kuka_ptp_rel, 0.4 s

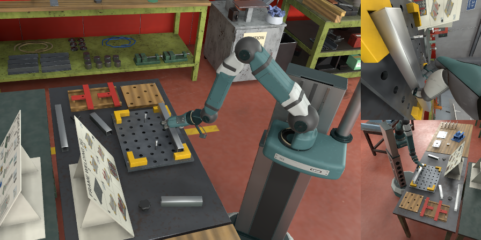R joints 92 45 124 -47 -49, 25 -548 75, -47 -45 -76, 58 -81 12, 24, tips 15 26 124, 23 65 126, 6 67 125. Torso joints 696. Base. Camera 1327 -82 1196, -75 -24 -61, -38 92 10

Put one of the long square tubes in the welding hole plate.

PTP_REL {A1 -0.43, A2 0.85, A3 -0.17, A4 0.20, A5 0.65}
GRIP(9.5)
